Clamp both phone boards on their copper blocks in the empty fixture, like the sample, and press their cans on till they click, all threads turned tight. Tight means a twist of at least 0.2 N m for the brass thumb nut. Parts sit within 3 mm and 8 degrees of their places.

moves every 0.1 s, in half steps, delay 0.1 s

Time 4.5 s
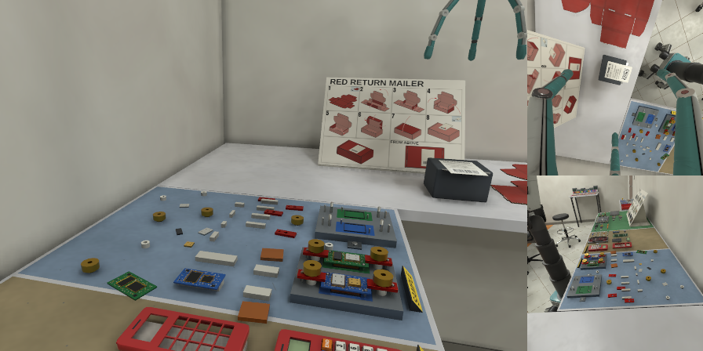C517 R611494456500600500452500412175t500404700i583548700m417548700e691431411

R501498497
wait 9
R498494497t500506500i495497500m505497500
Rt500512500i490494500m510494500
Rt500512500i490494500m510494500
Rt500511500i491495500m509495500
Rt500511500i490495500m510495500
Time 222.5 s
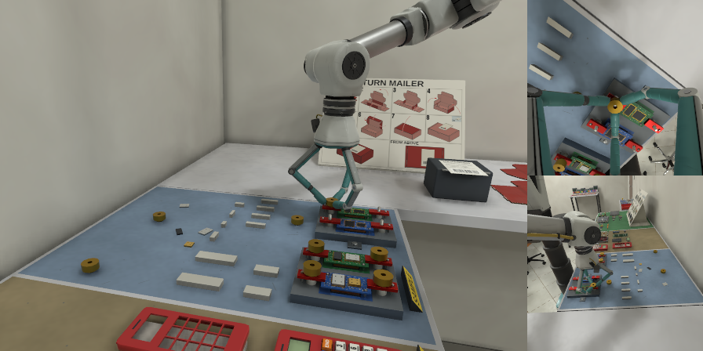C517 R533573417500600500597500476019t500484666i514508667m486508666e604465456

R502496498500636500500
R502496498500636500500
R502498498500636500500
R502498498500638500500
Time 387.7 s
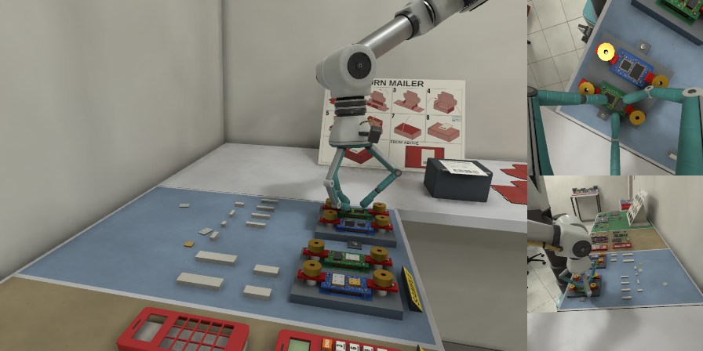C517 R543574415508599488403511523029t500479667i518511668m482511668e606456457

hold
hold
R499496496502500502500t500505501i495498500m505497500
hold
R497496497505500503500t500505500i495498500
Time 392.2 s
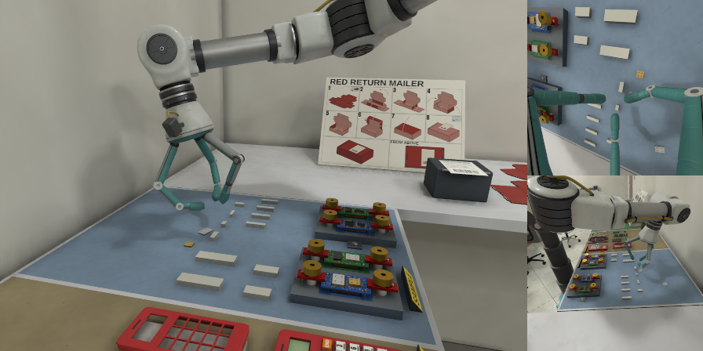C517 R476568397531595490422531554034t500476667i520512668m480512668e538483429

R489542496
R498524498
R500510498
R502504498
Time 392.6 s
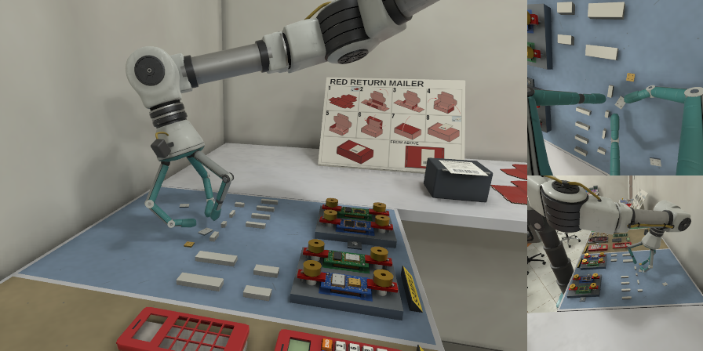C517 R474574397531594490422532555034t500476667i520512668m480512668e536485426

hold
hold
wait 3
R502498498500500502500
R504502499503500503500
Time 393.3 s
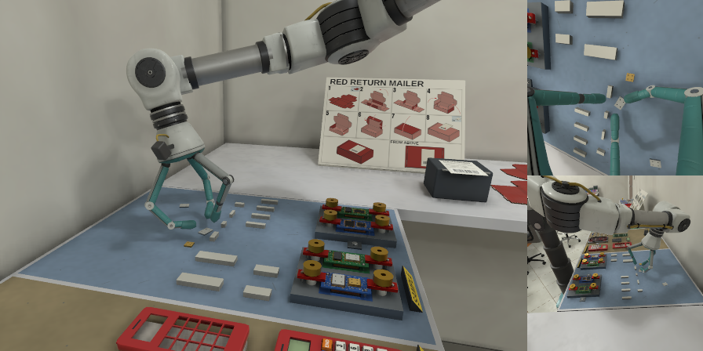C517 R474575397531595490422531555034t500476667i520512668m480512668e536485426

R506506499505500505500
R510512498506500509500
R512516497507500511500
R512518497507500511500
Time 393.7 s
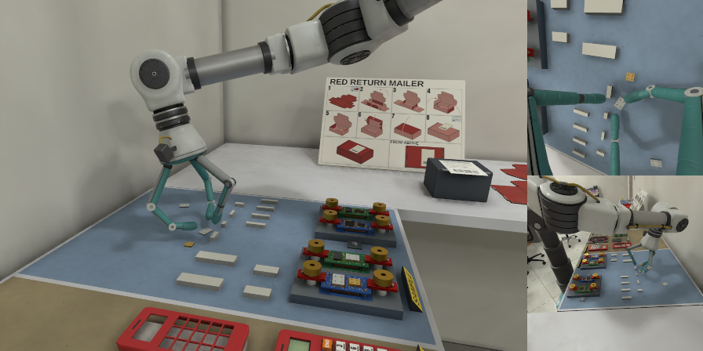C517 R474576397528596492421528555034t500476667i520512668m480512668e538485427

R510518498506500509500
R507516496
R505512497503500503500
Rt500503500i498498500m503499500
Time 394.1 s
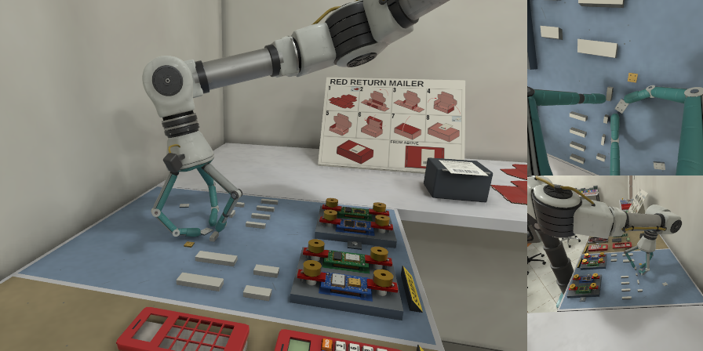C517 R476580398523597495420522556034t500476667i520512668m480512668e541487429

Rt500505500i496497500m504498500
Rm504498500
R502498500t500505500i496498501m504497500
R500498500t500501499i499500500m501499499
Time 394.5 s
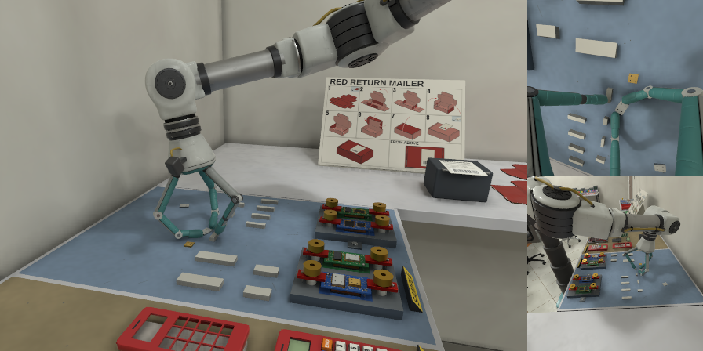C517 R476580397522597495420521556027t500480668i517509667m483510668e541487429

Rt500503498i497499498m505498497
R498500502t500504497i495498497m506498496
R496498501i495499498m505499498
hold
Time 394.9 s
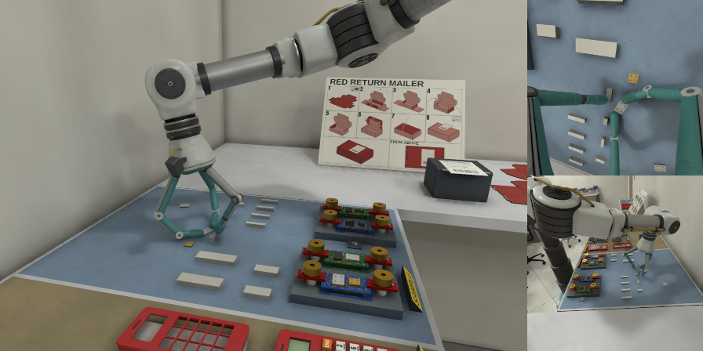C517 R476580398522597495420521556026t500480667i517508666m483508667e541487429

R496494501t500504498
R496492501
R496486501
R498478500
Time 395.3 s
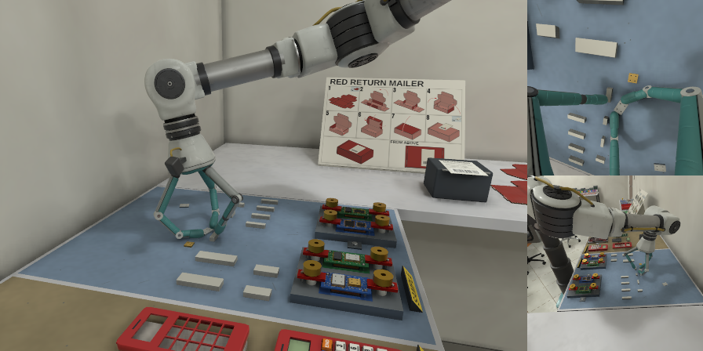C517 R475580398522597496420521556026t500479667i517508666m483508667e541487429

R498472500
R502470498m505499498
R502472498
R502476498
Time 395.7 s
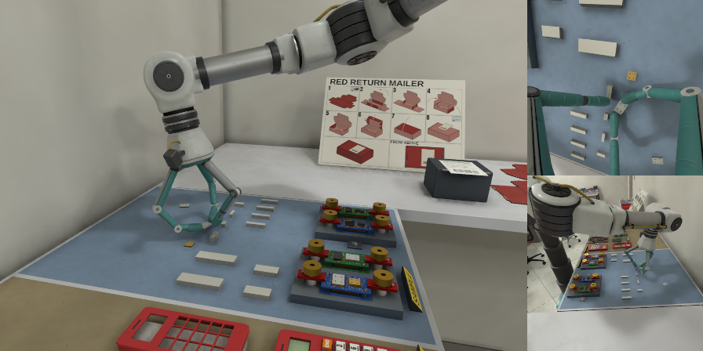C517 R475577398522597495420521556023t500484665i517508666m483508667e541485430

R502484498
hold
hold
hold
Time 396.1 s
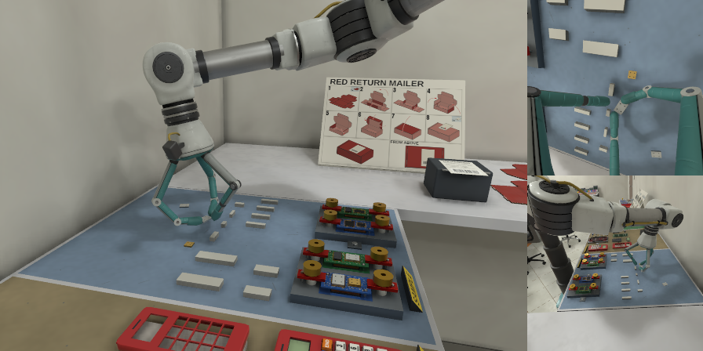C517 R475574398522597495420521556023t500484665i517508666m483508667e541484431

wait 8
R502496498
R502492498
R503484497
R516466498500496500500
R533450499500494500500
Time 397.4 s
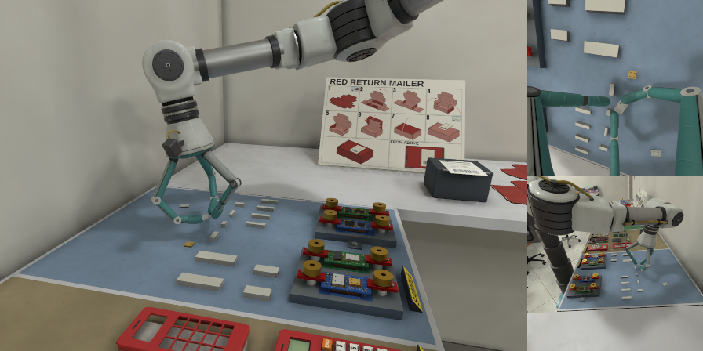C517 R475573398522597495420521556023t500484665i517508666m483508667e541484431

R563446498500490500500
R590454500500486500500
R613470499500484500500
R625484500500482500500
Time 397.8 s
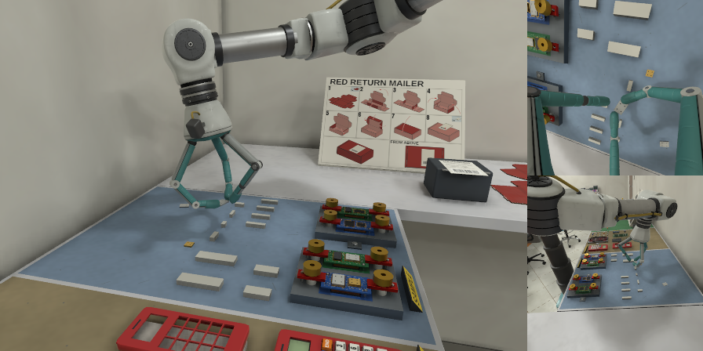C517 R485565398522598497416520551023t500484665i517508666m483508667e547480437

R631492499500480500500
R633496498500480498500
R633498496500480498500
R631498497500480498500
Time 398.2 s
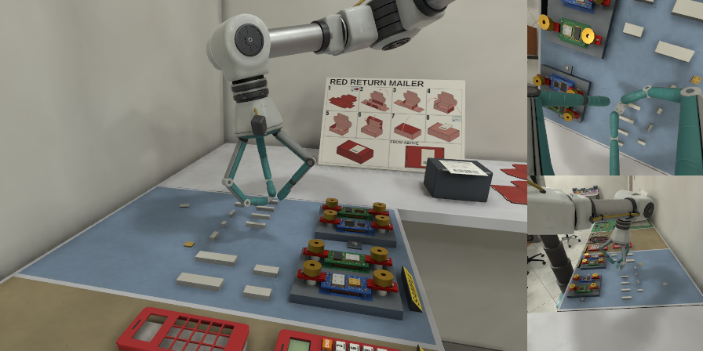C517 R509564399522598500411520540023t500484665i517508666m483508667e566477448

R631498499500480498500
R631498499500480498500
R623504499500480498500
R610514497500482498500
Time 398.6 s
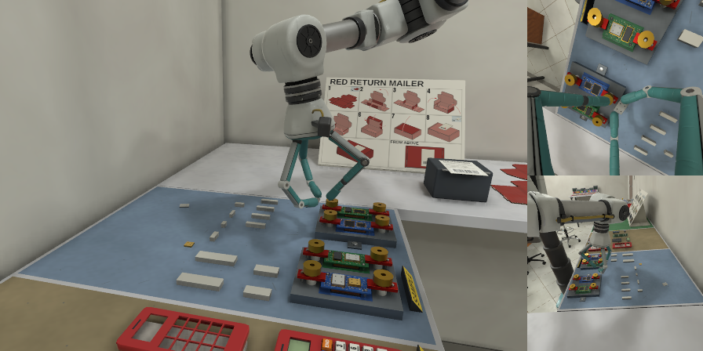C517 R531564399522598503407520529023t500484665i517508666m483508667e580472453

R581530496500488498500
R555542498500492498500
R530540497
R514528499
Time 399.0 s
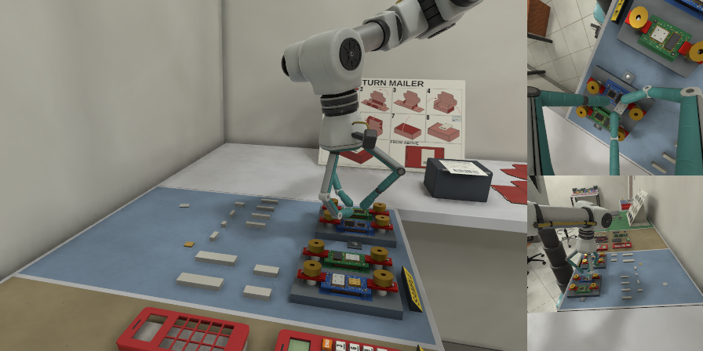C517 R542570399522597504405521524023t500484665i517508666m483508667e586471454

R505514497
hold
hold
hold
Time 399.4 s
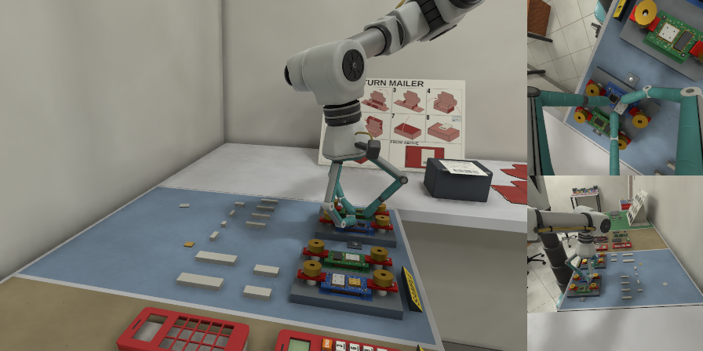C517 R542572399523597504405521524023t500484665i517508666m483508667e586472454

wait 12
R502500498
hold
R502502498
R500502498
R500504498
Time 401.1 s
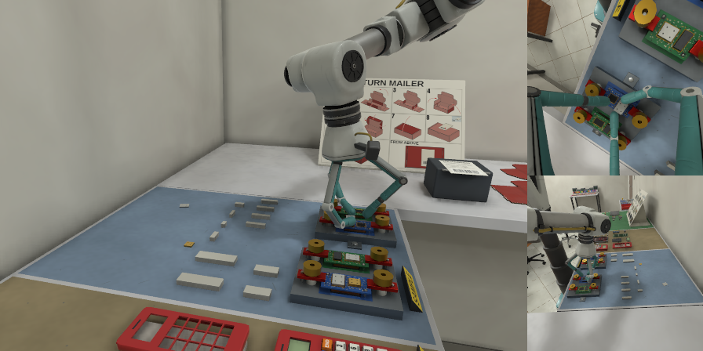C517 R542573399523597504405521524023t500484665i517508666m483508667e586472454

R500506498500498500500
R502508498
R502506498
hold
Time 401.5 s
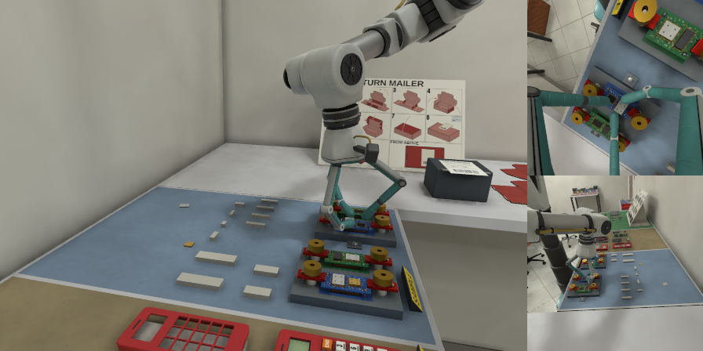C517 R542574399523597504405521523023t500484665i517508666m483508667e586473454

Ri496499499
R502500498t500499500i497500499m504500498
Rt500496502i500502501m501501500
Rt500495502i502503501m499502500
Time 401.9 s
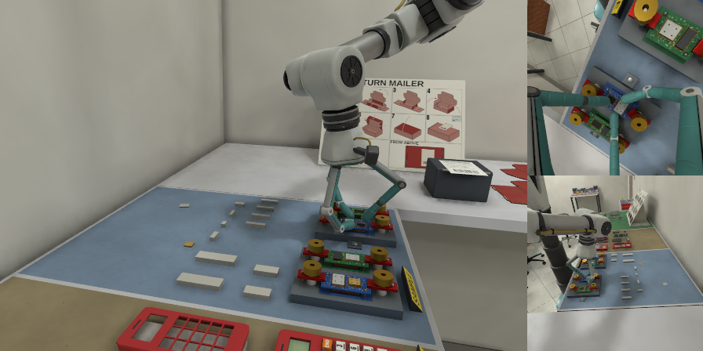C517 R542575399522597504405521523023t500484665i517508666m483508667e586473454

Rt500496502i502503501m498503501
R502496498i502503501
R502494498i502503501
R502492498i502502501
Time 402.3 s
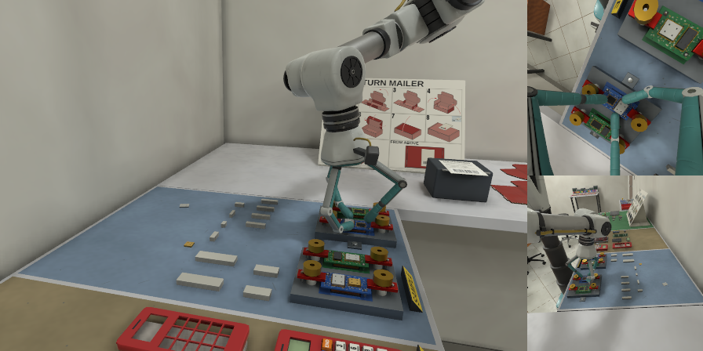C517 R542575399522597504405521523029t500479667i518510667m481511668e586473454

R502488498
R502488498
R502488498i500499500
hold
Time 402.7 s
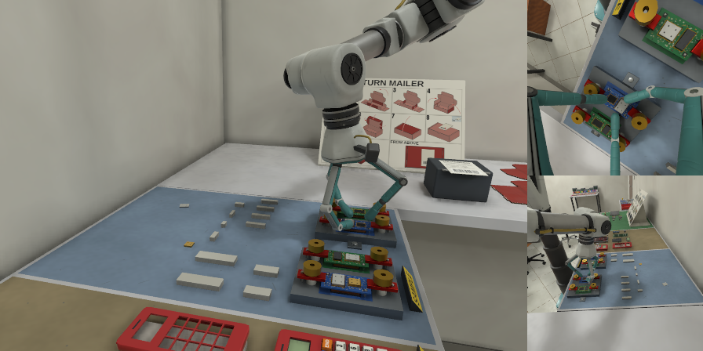C517 R542573399523597504405521523032t500479668i520512668m481511668e586472454

R501494496
hold
hold
hold
R500498498500502502500t500503500i497499500m503498500
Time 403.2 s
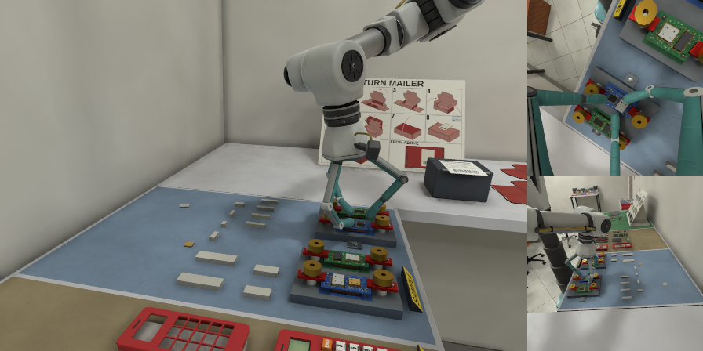C517 R542573399523597504405521523031t500479668i520511668m481511668e586472454

R500498498501502504500t500505500i496498500m505497500
R498498500500504508500t500505500i496498500
R498496498501506512500t500505500i496497500m505497500
R496496501499510515500t500505500i496497500m505497500
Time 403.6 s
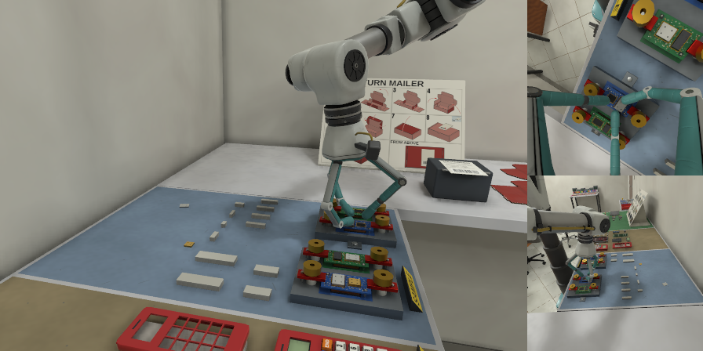C517 R541573400519598503405518525020t500484668i515509667m486508668e588471454

R496498499498510517500t500505500i496497500
R494500501498510519500t500505500i496498500m505497500
R496500499498510519500t500505500i496498500m505497500
R496498499498510519500t500505500i496498500
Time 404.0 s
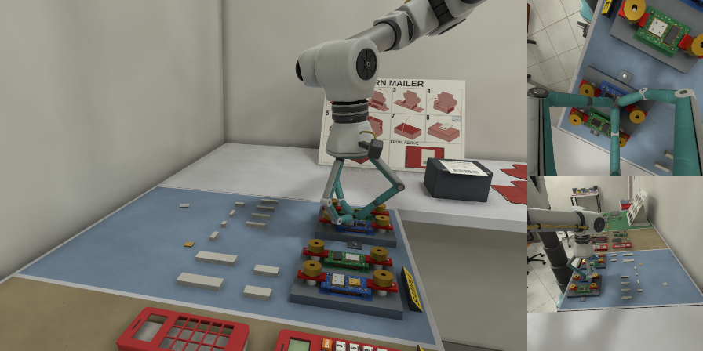C517 R540573400509600501405508530007t500491667i510506667m492505668e592468456

R496500499498510517500t500505500i496498500m505497500
R498504498497508513500t500505500i496498500m504497500
R498510498498506509500i496498500
R500516498i495497500m503498499
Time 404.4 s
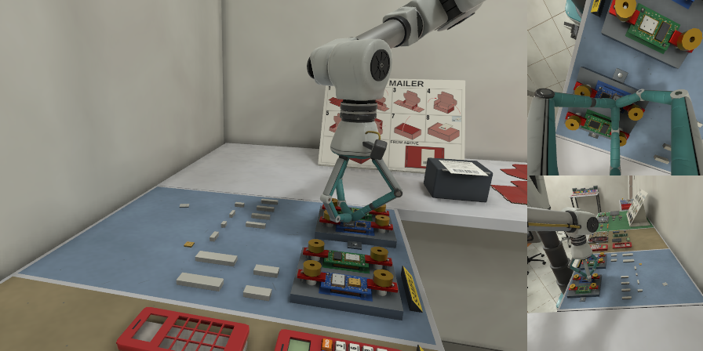C517 R538573400502600500406502534000t500495668i507504668m495503669e596466456

R500520498t500503498i497498498m504497497
R500522498t500504497i497498497m505497496
R500526498t500512492i488493491m514492490
R500532498t500519487i479488484m523486483
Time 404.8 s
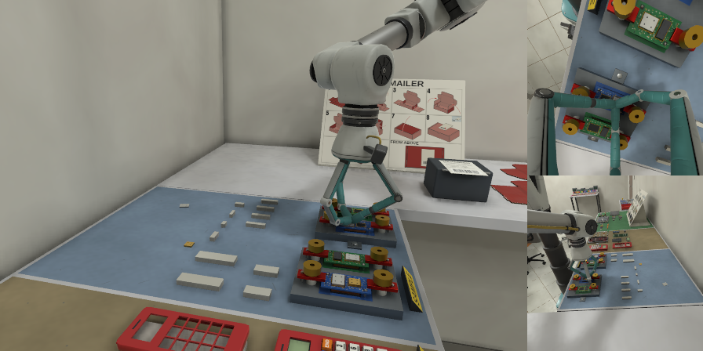C517 R538575400500600500406500535000t500496665i505503666m495503666e596466456

R500534498t500522485i475485481m527484480
hold
R500532498i476486484m527484483
Rt500520488
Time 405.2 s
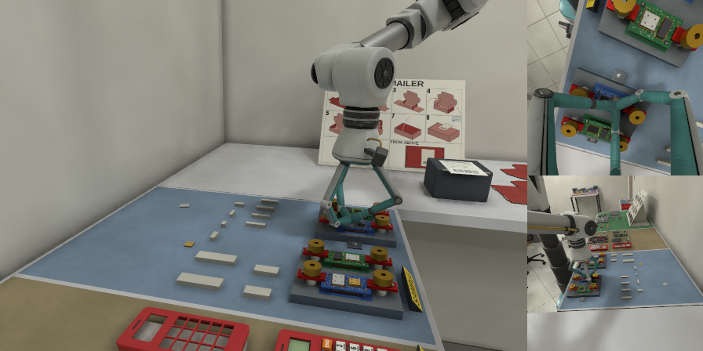C517 R538576400499600500406499535000t500498663i505503663m495503663e596466456

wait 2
R500524498
R500516498
R500496498
R500474498m526484484
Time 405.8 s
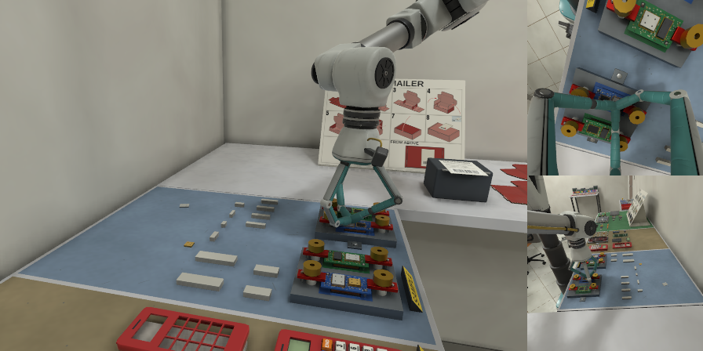C517 R538576400499600500406499535000t500498664i505503664m496503664e596466456

R496448499500504498500t500512492i484490490m518489489
R486428503500514500500t500496499i499499498m501499498
R465420510498534502500t500485502i510506502m489506502
R443426519497554503500t500485503i512507502m488507502
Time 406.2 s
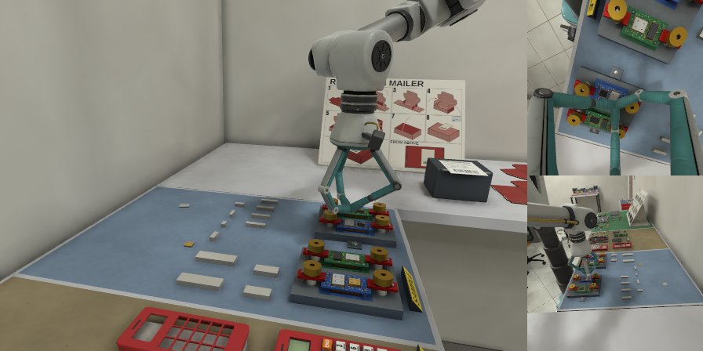C517 R537568401500600500408500539000t500494665i505503665m495503666e597464457

R424444528495570503500t500489503
R413464532495580505500
R407480533495586505500
R405490534493590504500e467510497
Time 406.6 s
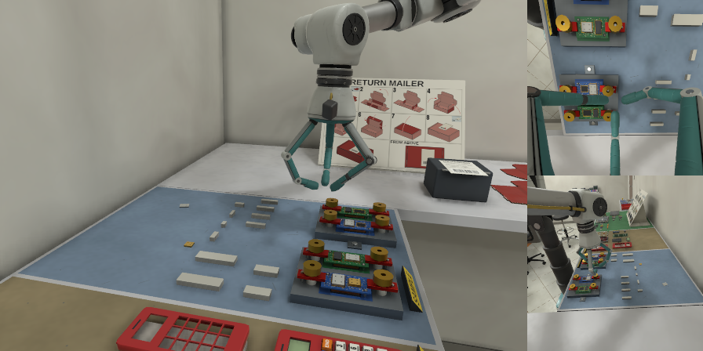C517 R524560405497600497430500572024t500481668i516509667m484509668e596462457

R405496534493590504500e464516496
R403498534491590504500e464518494
R405498534490588502500e461522492
R405498534490588502500
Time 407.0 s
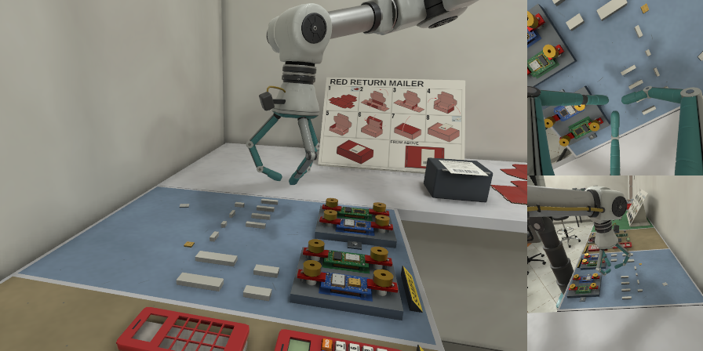C517 R508559411493600495475503597025t500481668i517509667m484509668e589465456

R406498536490588502500
R405498534488588503500
R405498534488588503500
R405496534486588501500
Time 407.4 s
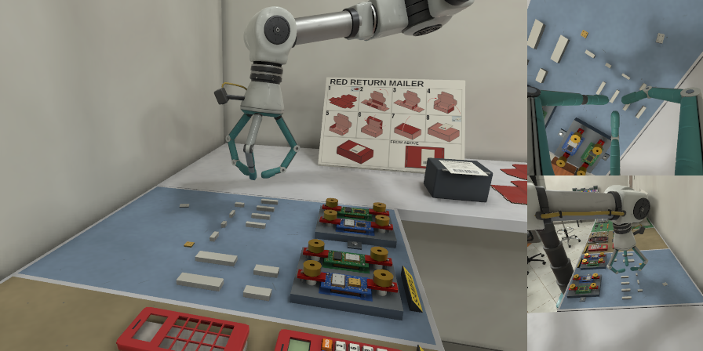C517 R491559417490599493525510596025t500481668i517509667m484509668e581469454

R405498534485588499500
R405498534485588499500
R405498534485588499500
R407498533485588499500
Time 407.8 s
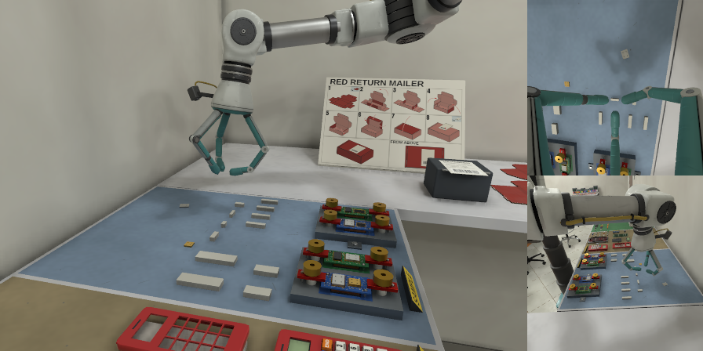C517 R475559423486599490569517571025t500481668i517509667m484509668e572474451

R411502533484584500500
R416512529485578499500
R435534523487562499500
R453556517492544500500
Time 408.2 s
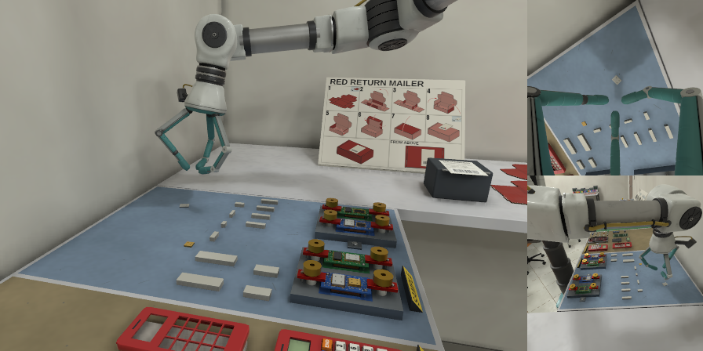C517 R460560429482598488593520530025t500481668i517509667m484509668e562478446

R472568511494528499500
R483570506498518500500
R492554502498510500500
R498534498
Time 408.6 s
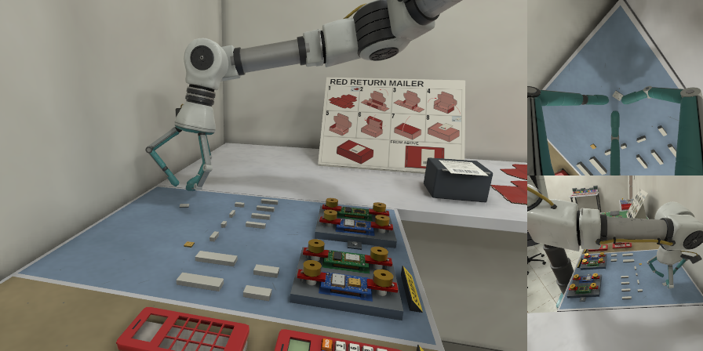C517 R454572431481597488597520513025t500481668i517509667m484509668e556483441

R500514498500502502500
hold
R502500498
hold
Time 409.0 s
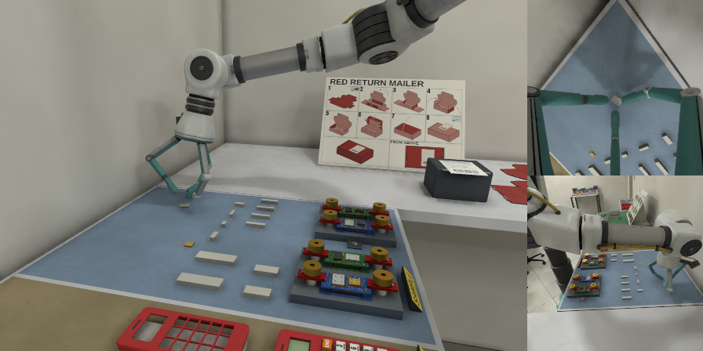C517 R454575431480597488597521511025t500481668i517509667m484509668e556485440

R502498498
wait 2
R501500496
R499504494
R494510493
R492518492
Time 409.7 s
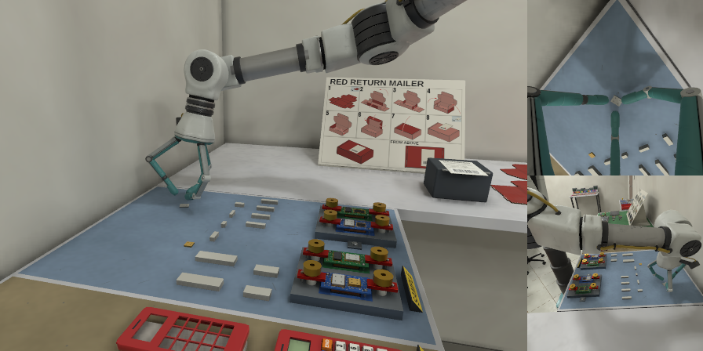C517 R454575431480597488597521511025t500481668i517509667m484509668e555485440

R492522492
R494524491
R499516494
R499508496t500503500i498499500m503498500
